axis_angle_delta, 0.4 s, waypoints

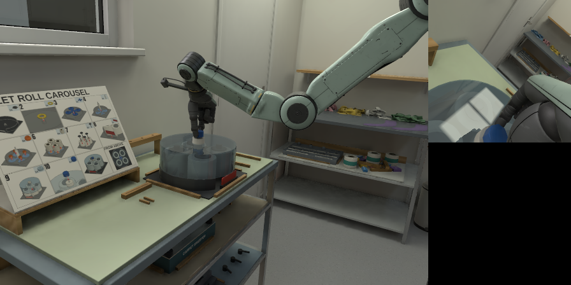R 701 71 1058, 0 0 -100, 26 -97 0, 16, tips 20 32 148, 21 79 150, 9 55 75, -13 52 67. Base. Camera 23 988 1342, 53 -80 -27, -82 -56 5

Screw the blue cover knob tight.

position: -0.1 0.1 0.2; rotation: 0.19 0.68 0.71 0.2; gripper: 1.6; thumb: -0.1 -0.1 0.0; index: 0.0 0.1 0.0; middle: 0.0 0.0 0.0; ring: 0.0 0.0 0.0
base: 0.0 0.0 0.0
